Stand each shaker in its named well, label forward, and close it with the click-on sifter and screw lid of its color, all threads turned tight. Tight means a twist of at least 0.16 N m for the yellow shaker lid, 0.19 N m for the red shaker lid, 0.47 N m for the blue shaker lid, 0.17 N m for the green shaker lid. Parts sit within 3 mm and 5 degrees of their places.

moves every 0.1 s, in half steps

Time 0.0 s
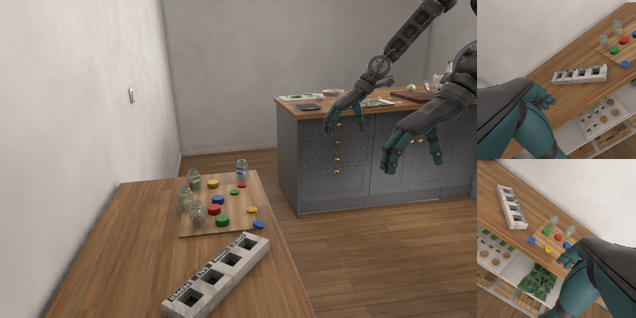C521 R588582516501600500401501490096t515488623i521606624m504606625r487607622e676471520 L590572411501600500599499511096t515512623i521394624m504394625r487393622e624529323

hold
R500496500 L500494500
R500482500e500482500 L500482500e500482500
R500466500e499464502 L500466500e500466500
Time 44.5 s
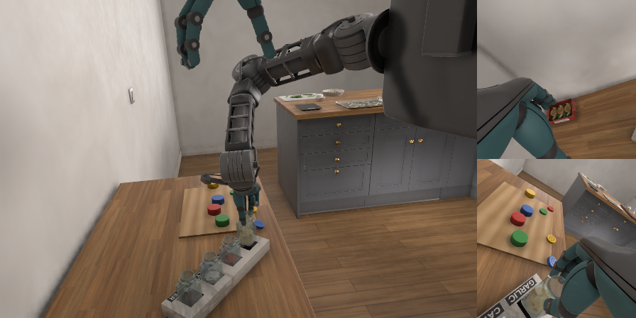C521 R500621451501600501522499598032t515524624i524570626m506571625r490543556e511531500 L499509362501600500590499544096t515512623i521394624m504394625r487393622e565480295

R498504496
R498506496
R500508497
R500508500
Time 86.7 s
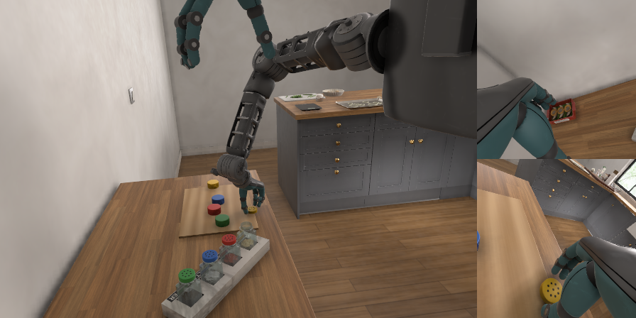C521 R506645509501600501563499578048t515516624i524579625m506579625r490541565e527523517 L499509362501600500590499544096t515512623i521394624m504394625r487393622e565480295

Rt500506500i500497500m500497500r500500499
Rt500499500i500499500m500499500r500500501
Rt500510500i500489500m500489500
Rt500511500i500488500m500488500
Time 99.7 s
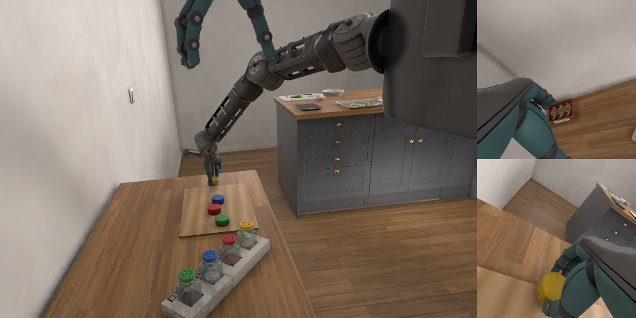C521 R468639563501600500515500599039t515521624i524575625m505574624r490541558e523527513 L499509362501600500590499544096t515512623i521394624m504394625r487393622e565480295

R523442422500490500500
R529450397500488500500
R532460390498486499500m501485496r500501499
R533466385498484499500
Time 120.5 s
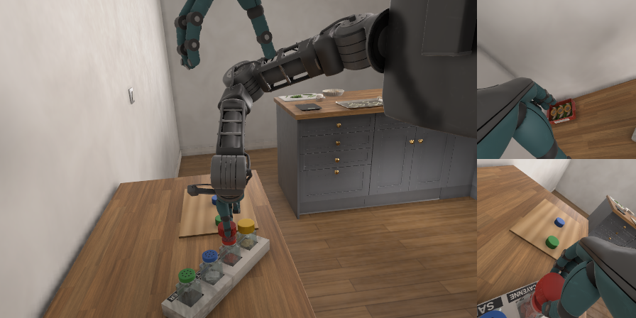C521 R489619435501600501492499600039t515519624i524574625m506572625r490543555e505534489 L499509362501600500590499544096t515512623i521394624m504394625r487393622e565480295

Rt501523494i498491498m499486495
Rt501524494m500485495
hold
R500502500
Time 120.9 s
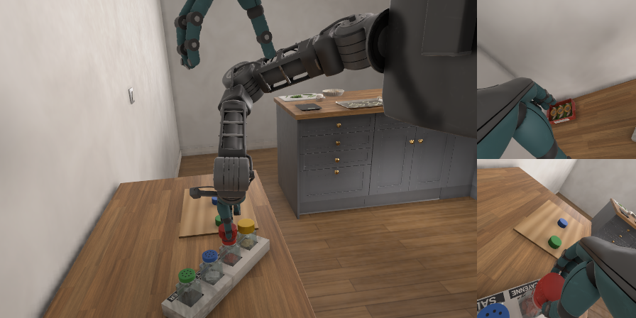C521 R489619434501600500490500600039t515519624i524574625m506572625r490543555e504535488 L499509362501600500590499544096t515512623i521394624m504394625r487393622e565480295

R500504500
R501506498
R503508500
R501510498
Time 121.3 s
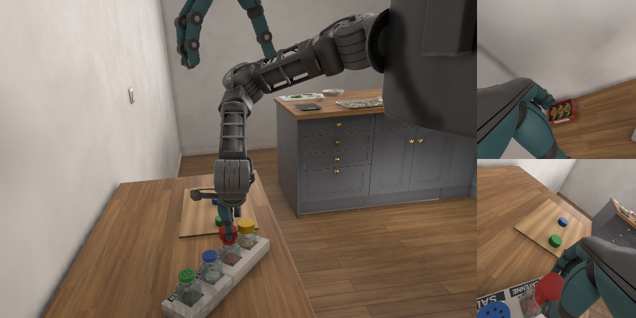C521 R489621434501600500491500600039t515519624i524574625m506572625r490543555e504535488 L499509362501600500590499544096t515512623i521394624m504394625r487393622e565480295

R500512500
R500510500
R500510500
R500510500
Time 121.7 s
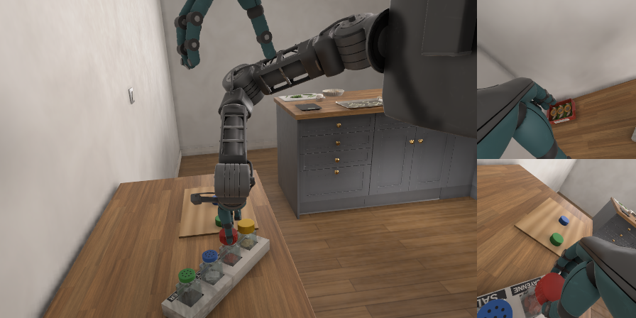C521 R489623434501600500491500600039t515519624i524574625m506572625r490543555e504536487 L499509362501600500590499544096t515512623i521394624m504394625r487393622e565480295

R500510500
R500510500
R500512500
R500512500
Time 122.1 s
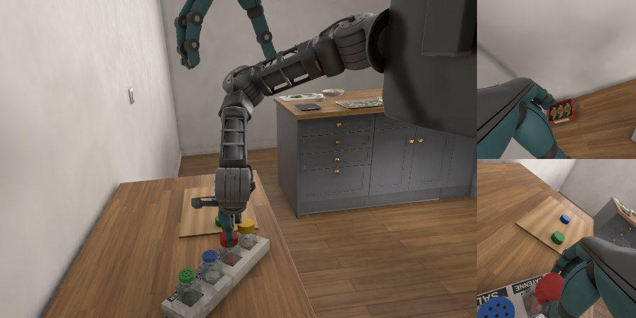C521 R489626434501600500491500600039t515519624i524574625m506572625r490543555e504537486 L499509362501600500590499544096t515512623i521394624m504394625r487393622e565480295

R500508500
hold
R500500500t501530492i499488498m500482494
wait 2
Ri498488497
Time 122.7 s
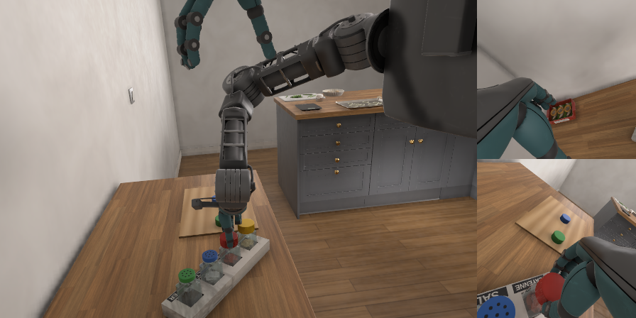C521 R489626434501600500491500600039t515519624i524574625m507572625r490543555e504538486 L499509362501600500590499544096t515512623i521394624m504394625r487393622e565480295

hold
hold
R500502500500538500500t500524494i498491498m499485495
R498502499500578500500
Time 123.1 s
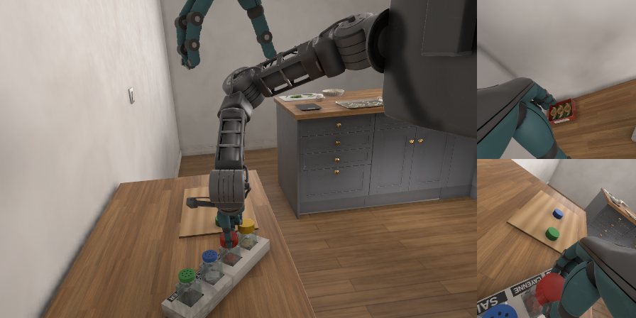C521 R489626434501600500510499600039t514519624i524573625m506572625r490543555e504538485 L499509362501600500590499544096t515512623i521394624m504394625r487393622e565480295

R500504497498602499500t502526493i498490498m499484495
R501502498497612500500t503530492i499488498m500482494
R500502497500618500500t504533490i499486497m500480493
R500504497500620500500t504534490
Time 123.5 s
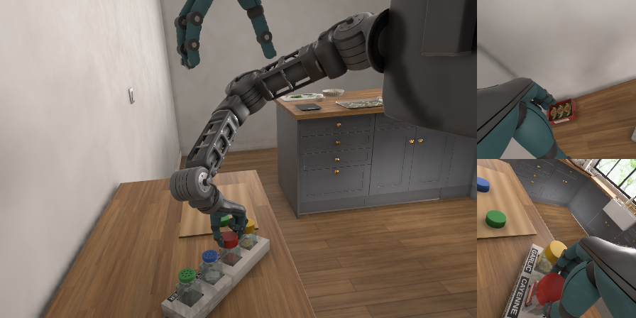C521 R489626434501600500581499559039t513519624i524573625m507572625r490543555e506541486 L499509362501600500590499544096t515512623i521394624m504394625r487393622e565480295

R498504499500618500500t504534489
R498504499499618502500t504534489
R498504499499618502500e530480557
R497502500499618502500
